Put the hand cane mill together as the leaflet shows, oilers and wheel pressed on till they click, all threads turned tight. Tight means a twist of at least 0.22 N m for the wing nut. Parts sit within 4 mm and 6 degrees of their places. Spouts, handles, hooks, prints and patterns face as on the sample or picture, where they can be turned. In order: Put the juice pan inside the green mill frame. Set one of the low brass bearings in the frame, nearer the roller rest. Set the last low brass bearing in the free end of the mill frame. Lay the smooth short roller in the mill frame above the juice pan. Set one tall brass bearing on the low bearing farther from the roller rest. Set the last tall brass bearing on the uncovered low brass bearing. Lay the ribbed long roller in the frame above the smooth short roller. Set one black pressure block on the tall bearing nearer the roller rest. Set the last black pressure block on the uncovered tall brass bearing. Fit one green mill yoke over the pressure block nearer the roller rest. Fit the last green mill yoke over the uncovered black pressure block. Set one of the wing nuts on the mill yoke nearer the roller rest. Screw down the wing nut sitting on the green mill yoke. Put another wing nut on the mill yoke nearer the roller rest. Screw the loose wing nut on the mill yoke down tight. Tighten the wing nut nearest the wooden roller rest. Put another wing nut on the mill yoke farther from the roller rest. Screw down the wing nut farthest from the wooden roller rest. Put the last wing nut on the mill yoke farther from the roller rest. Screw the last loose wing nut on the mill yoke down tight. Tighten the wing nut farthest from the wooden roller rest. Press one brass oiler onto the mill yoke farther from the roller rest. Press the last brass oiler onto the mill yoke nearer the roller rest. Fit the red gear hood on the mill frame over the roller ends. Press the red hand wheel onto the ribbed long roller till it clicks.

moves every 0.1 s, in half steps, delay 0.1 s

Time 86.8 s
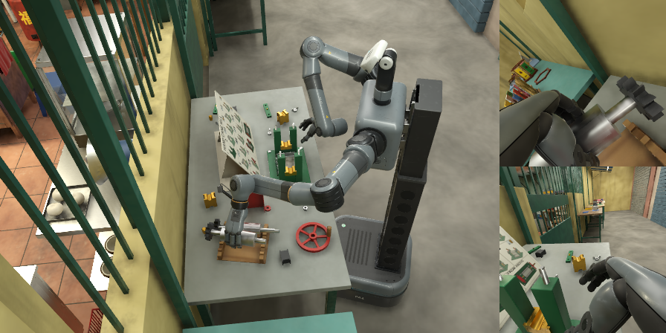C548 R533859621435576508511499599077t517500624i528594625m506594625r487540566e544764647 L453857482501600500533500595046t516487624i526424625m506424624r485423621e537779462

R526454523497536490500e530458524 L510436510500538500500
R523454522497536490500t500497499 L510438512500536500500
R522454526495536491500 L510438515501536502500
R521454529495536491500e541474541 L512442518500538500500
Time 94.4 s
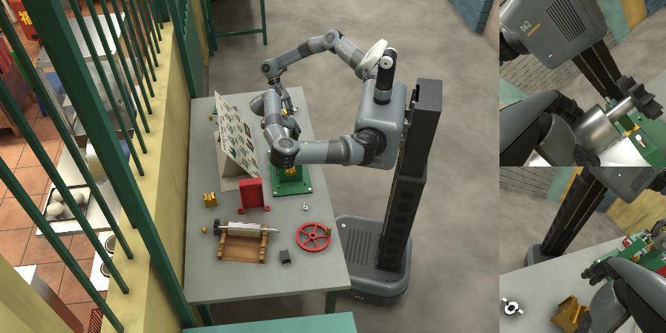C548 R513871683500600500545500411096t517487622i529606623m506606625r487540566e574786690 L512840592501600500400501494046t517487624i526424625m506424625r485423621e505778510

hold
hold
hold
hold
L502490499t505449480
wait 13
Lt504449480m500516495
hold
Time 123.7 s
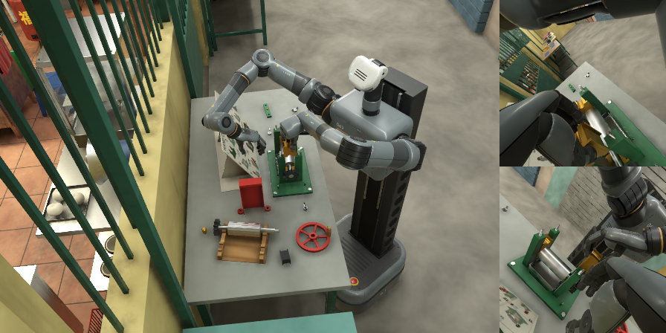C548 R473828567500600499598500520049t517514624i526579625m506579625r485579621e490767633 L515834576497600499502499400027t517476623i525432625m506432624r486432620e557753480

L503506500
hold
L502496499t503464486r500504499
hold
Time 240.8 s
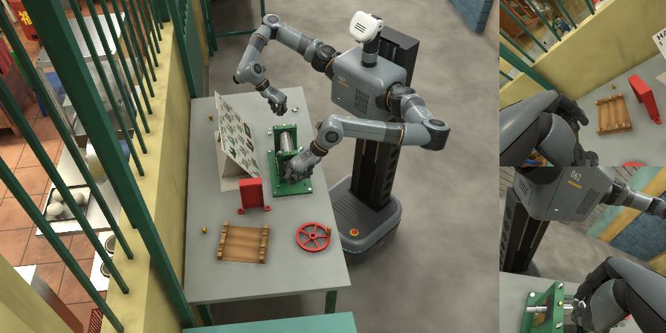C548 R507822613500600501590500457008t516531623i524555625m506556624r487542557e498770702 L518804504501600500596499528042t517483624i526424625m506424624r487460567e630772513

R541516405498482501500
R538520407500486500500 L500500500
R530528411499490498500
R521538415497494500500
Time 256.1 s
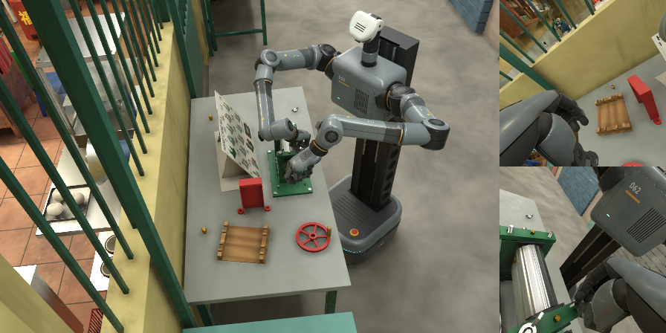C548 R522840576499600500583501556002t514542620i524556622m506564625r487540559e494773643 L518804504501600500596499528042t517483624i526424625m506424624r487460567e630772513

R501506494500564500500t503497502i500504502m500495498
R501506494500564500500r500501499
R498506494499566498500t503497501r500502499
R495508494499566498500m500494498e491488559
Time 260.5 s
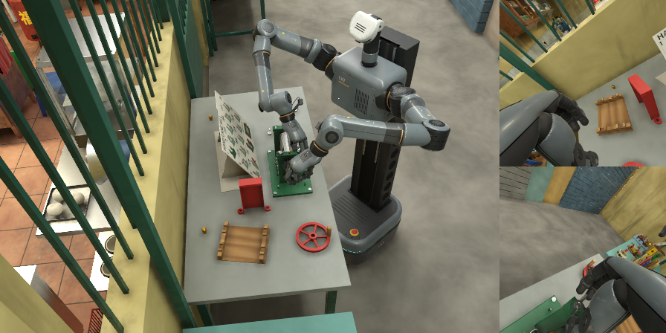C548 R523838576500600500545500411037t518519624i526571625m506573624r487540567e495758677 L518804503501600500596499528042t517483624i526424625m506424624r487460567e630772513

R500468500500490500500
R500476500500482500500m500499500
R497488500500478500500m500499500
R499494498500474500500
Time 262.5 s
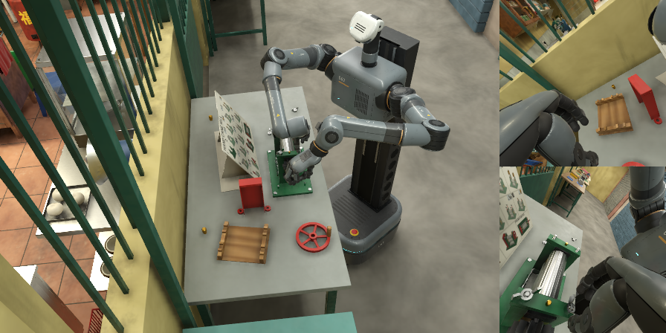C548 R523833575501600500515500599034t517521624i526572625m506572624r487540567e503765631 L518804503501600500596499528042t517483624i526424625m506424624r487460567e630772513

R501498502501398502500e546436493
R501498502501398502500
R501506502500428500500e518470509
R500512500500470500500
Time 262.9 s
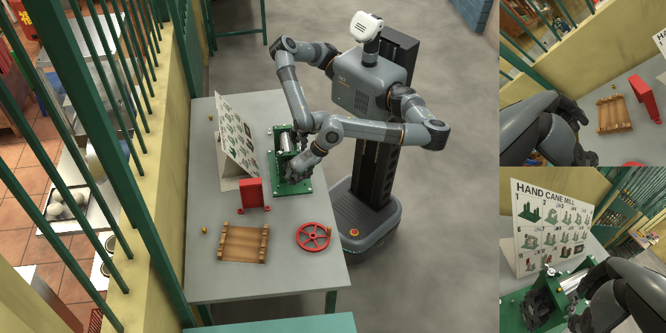C548 R524833575500600500444500583034t517521624i526572625m506572624r487540567e512752629 L518804503501600500596499528042t517483624i526424625m506424624r487460567e630772513

R497522500
R499530498
R502530499
R502526499t500502500i500498500m500501501
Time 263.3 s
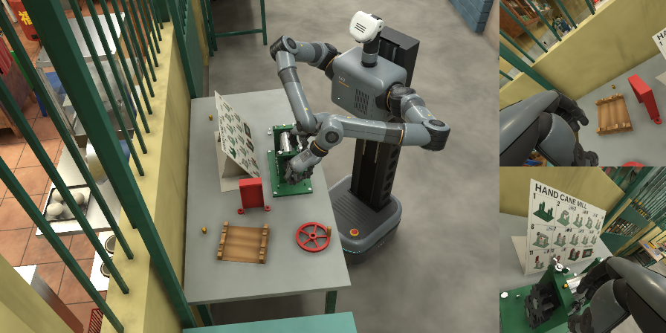C548 R523838576500600500439499579035t517521624i526572625m506574625r487540567e513752628 L518804504501600500596499528042t517483624i526424625m506424624r487460567e630773513

R502516499500502500500t500506500i499494500
R500504497500506500500m500499500
R499500498500506500500t500506500i499494500
R500500500t500502500i499495500
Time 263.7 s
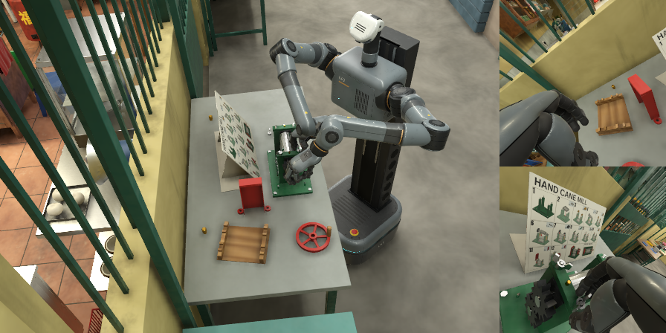C548 R523840575500600501441499581028t517526624i525566625m506576625r487540567e512754627 L518804503501600500596499528042t517483624i526424625m506424624r487460567e630773513

Rt501513496i500494498m500492497r500500499
Rt503531488i499486495m500482494r500500497
R500500500500502500500t506543478i498480491m500475490
R500500497499520498500t508539478i498479491r500500497
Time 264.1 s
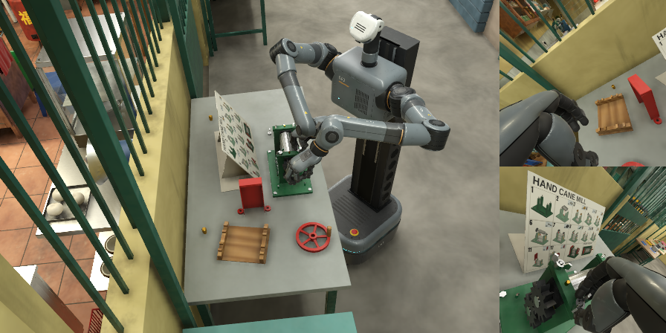C548 R523841576500600501441499581014t514536621i525561624m506572624r487540565e512754627 L518804504501600500596499528042t517483624i526424625m506424624r487460567e630773513

R499500496499546498500t509534480m500477490r500500497
R499502496500554500500t509531481i499482492m500476490r500500497
R499504496500548500500t509528483i499483493m500488495r500500497
R500504497499544498500t509522488i499487495m500493498r500500497
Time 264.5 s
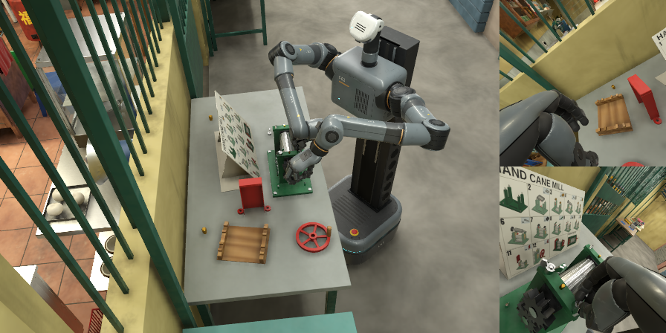C548 R523840576499600501472499596000t510544619i524557622m506560620r487540561e511757626 L518804504501600500596499528042t517483624i526424625m506424624r487460567e630773513

R500504497499544498500t509516492i499491496m500496499
R502504496499544498500t509509496i500495498m500500501r500501497
R502504496500544497500t509502500i500498500m500503502e491510502
R502504496500544497500t509496502i500501500m500506502
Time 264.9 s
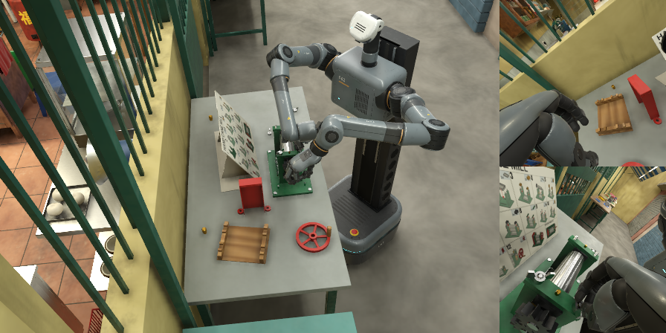C548 R523840576499600500499500600000t508545618i524556622m506560621r487541558e509759627 L518804504501600500596499528042t517483624i526424625m506424624r487460567e630773513

R502504496499544498500t509493503i500503501m500506502r500501499
R502500499500500500500t510490504i500504501m500505501
R503500497m500503501r500501500
hold
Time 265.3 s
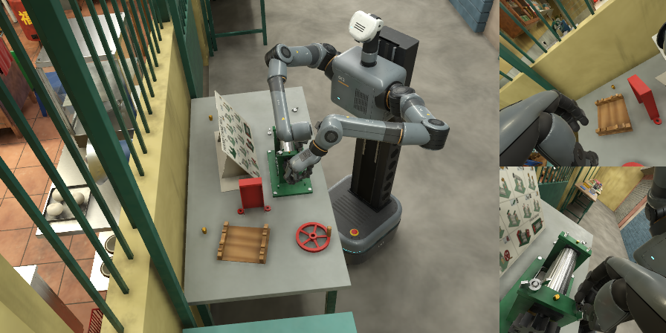C548 R523840576499600500509500600001t507544618i524555622m506567623r486542556e508760628 L517804504501600500596499528042t517483624i526424625m506424624r487460567e630772513

hold
hold
R499500498500500500500t510492504
Rt511498502i500502501m500497499r500500501
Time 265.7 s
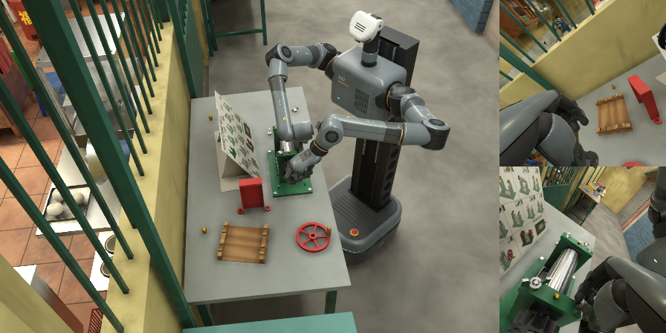C548 R523840576499600499508501600001t507544618i524555622m506568623r486543557e508759628 L518804504501600500596499528042t517483624i526424625m506424624r487460567e630772513

Rt511501501i500500501m500496499
Rr500500499
Rr500500499
R499500498500500500500
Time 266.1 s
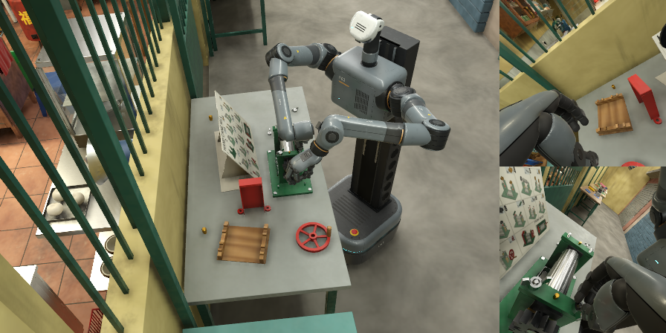C548 R523840576499600499507501600000t507544619i524555623m506564623r486543557e508759628 L518804504501600500596499528042t517483624i526424625m506424624r487460567e630772513

hold
hold
hold
R499502496504470499500t508500500i500501499
R499502496504440499500t506495502i501505501m500502501r500499503
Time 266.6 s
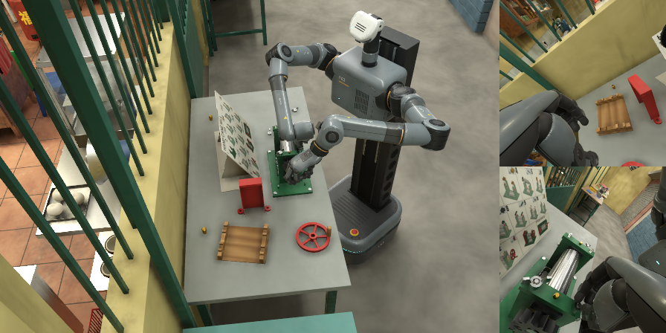C548 R523840576499600499503501600000t508544619i524555623m506564622r486543557e509759627 L518804504501600500596499528042t517483624i526424625m506424624r487460567e630772513

R496502495503452500500t504485504i501511502m500505502r500497506
Rt504481504i501513502m500506502r500499506
Rt504478504i501511501m500505501r500499506
R495502494t506480505i500504500m500499500r500500505
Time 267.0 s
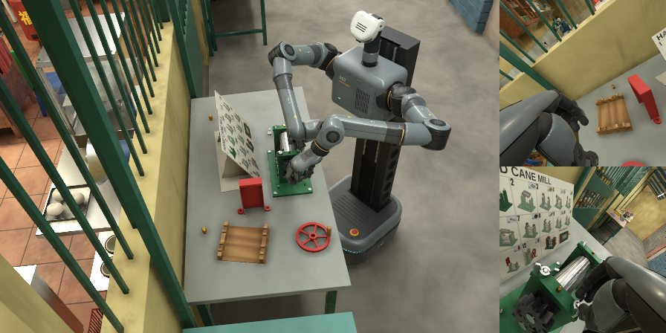C548 R523839577499600501475499597012t511539620i525567625m506569624r487541563e510758627 L518804504501600500596500528042t517483624i526424625m506424624r487460567e630772513

R497494490t508474504i500504500m500503500
R496484485t509473504i500502500 L501504492
R490470485498500501500t510471503m500503500
R481462492500498500500t508487501
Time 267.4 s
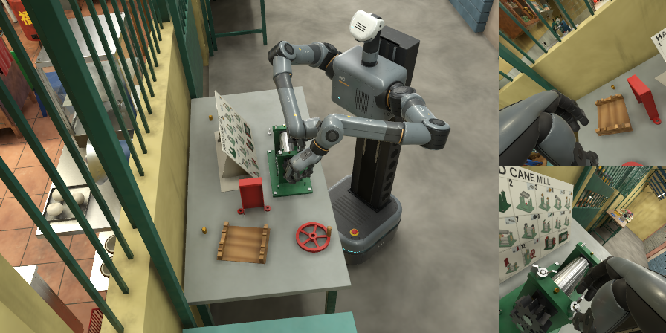C548 R523837576499600501475499597040t518515624i526572625m506572625r487540567e510756627 L518804503501600500596499528042t517483624i526424625m506424624r487460567e630772513

R467466501500492500500t499505500
R451476504500488500500t496512500 L498496507
R440490500500486500500t495512499 L498498504
R435500496502484499500e493498511
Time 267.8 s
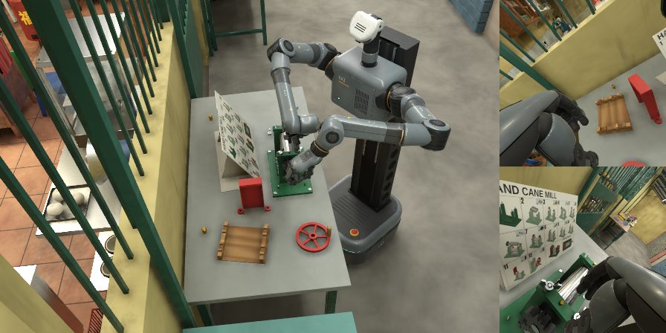C548 R515831575499600500469499595039t518517624i526572625m506572624r487540567e509754631 L518804504501600500596499528042t517483624i526424625m506424624r487460567e630772513

R445514496502486499500
R461524496500490500500t500501500
R479534499
R493538501
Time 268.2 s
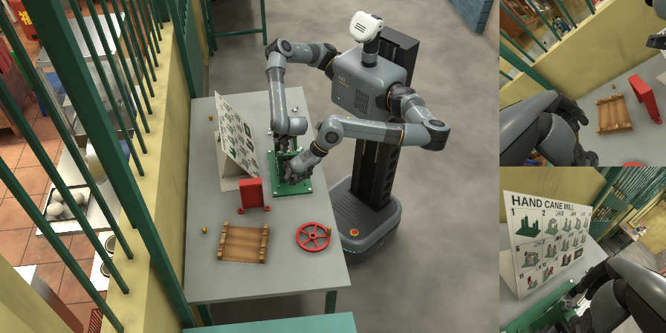C548 R504835574500600501461499592035t517521623i526572625m506572624r487540567e507757631 L518804503501600500596499528042t517483624i526424625m506424624r487460567e630772513

R498532501
R500522500t500503500i500497500m500497500
R500512500500502500500t500508500i499491500m500492500
R500504500500506500500t500504499i500498499m500498499
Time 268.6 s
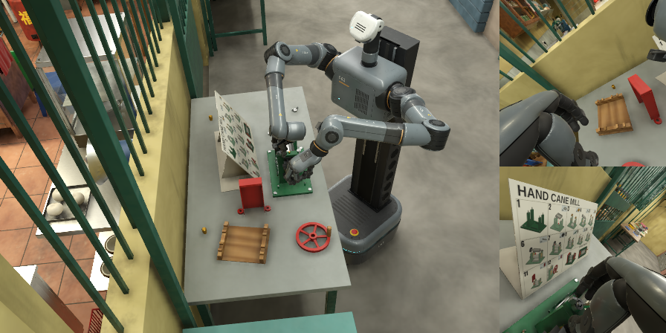C548 R503841574500600501461499592031t517523624i526570625m506571625r487540567e507759630 L518804503501600500596499528042t517483624i526424625m506424624r487460567e630772513

Rt502520495i499490498m500491497r500500498
Rt500503500i500495500m500496500r500499500
Ri500498501m500498501r500500501
Rt500502500i500498499m500499500r500500501
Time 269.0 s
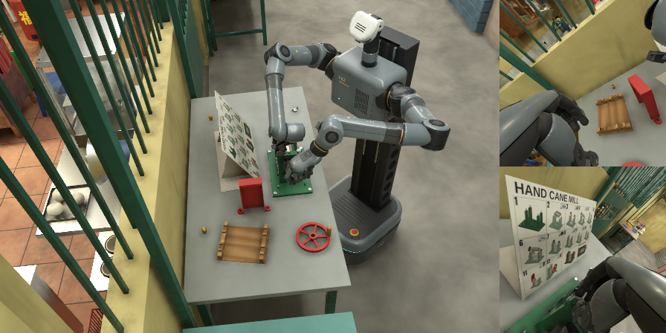C548 R503841574500600501463499593014t517533622i525563625m506564624r487540566e507759630 L518804504501600500596499528042t517483624i526424625m506424624r487460567e630772513

Rt503522491i499489495m500490495r500501498
R502500499500506500500t505537481i499481492m500483491r500500497
R500498500498530501500t504530485i499484494m500485493r500500497
R501498502500552500500t504527486r500500497
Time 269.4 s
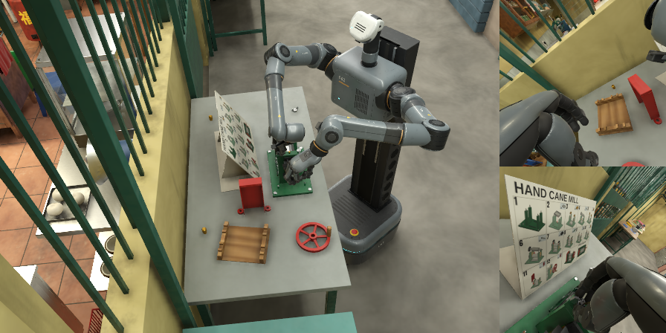C548 R503841574500600501467499594008t516538621i525561623m506562623r487540564e506760629 L517804503501600500596499528042t517483624i526424625m506424624r487460567e630772513

R503500503500560500500t506527486r500500497
R504500502500562500500t507524489i499488496m500485493r500500497
R506504501499562498500t505518493i499490497m500484494r500500497
R506504501500562497500t505514495i499493498m500486495e488518505
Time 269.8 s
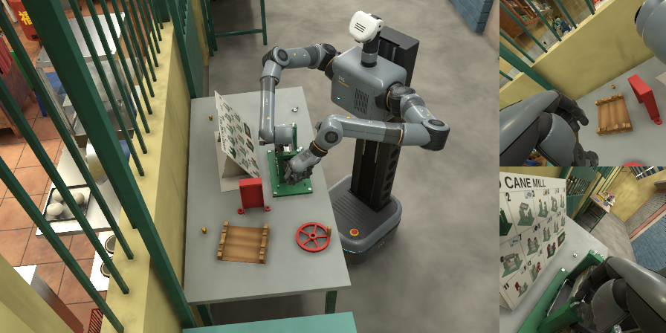C548 R502840574499600500510500599002t514542619i524556622m506564624r487540561e504765630 L517804504501600500596499528042t517483624i526424625m506424624r487460567e630772513

R507504499502564499500t505510497i500495499m500487495r500501497
R507506496502560499500t506505499i500499500m500490496 L503500497
R507506496500544500500t506502500i500502501m500492497 L505500496
R508506494500530500500t506499501i500504501m500493497r500501499
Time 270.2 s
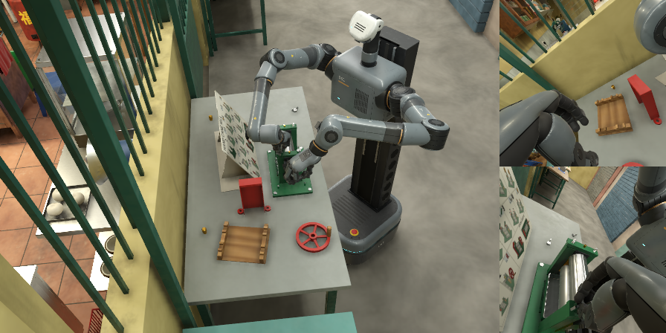C548 R502840575500600501547499588002t512541620i524554622m506565625r487541558e501767632 L517804504501600500596499528042t517483624i526424625m506424624r487460567e630772513

R508506494502524499500t506497502i500505502m500494498
R506508492500524497500t505496502i500505501m500495498r500501500
R504508492499522498500t505495502m500495498r500500502
R504508492499522498500m500495498r500499503
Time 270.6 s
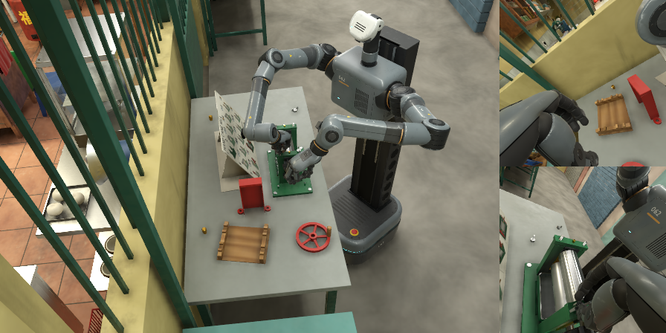C548 R502840575500600501563500578006t513540621i525559624m506566626r487542557e500768634 L518804504501600500596499528042t517483624i526424625m506424624r487460567e630772513

R504508492500520500500t505494502m500495498r500499503
R505508491502518499500t505499501i500499500m500493497
R502510490502518499500t504503499i500497499m500490496r500501500
R496510495500518500500t501510497i499494498m500486495r500501498 L496502498
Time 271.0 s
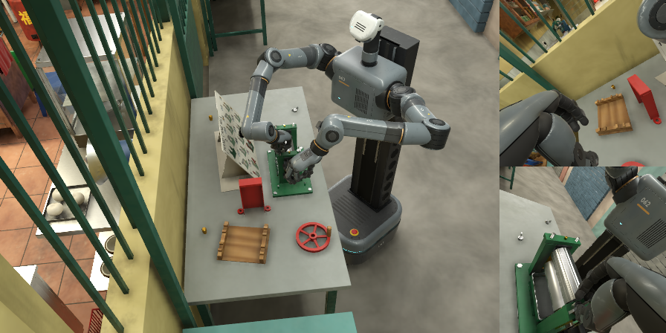C548 R503840575500600501572500569010t517538621i525560624m506569626r487541560e499769635 L518804504501600500596499528042t517483624i526424625m506424624r487460567e630772513

R494510499500516500500t499512496i499493498m500485495
R496510501499516498500t499515495i499492498m500484494r500500498 L496500501
R496510501500528500500t500514494i500495498r500500498
R494510499500538500500t500512495i500498499m500485494 L497502497
